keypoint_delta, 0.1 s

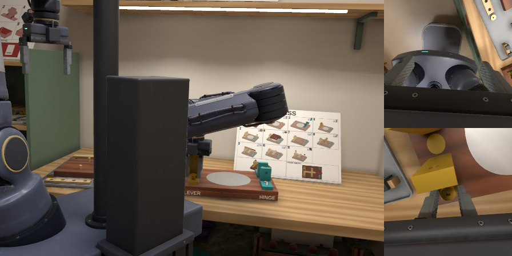R 21 367 1175, 0 100 0, 98 0 -22, 31. L -403 32 1007, 0 100 0, 64 0 77, 110. Base. Camera 436, 1 17 98, 100 -4 0

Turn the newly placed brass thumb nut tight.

R501500500499499477499500523 L500500500
